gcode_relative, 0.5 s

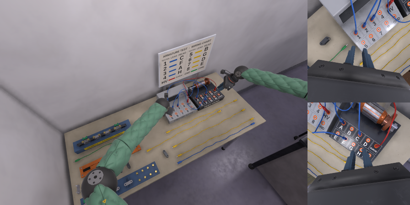R 829 -635 956, 30 26 -92, 65 -76 0, 22. L 882 -188 948, 21 -33 -92, -85 -53 0, 22. Base. Camera 439 153 1867, 50 -27 -82, -53 -85 -4

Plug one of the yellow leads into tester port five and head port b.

T1 G91 G1 X-23.6 Y-22.2 Z2.1 A-11.4 B12.3 C7.6 S21.5
T2 G91 G1 X-19.1 Y8.3 Z9.2 A14.4 B8.2 C-11.4 S22.4
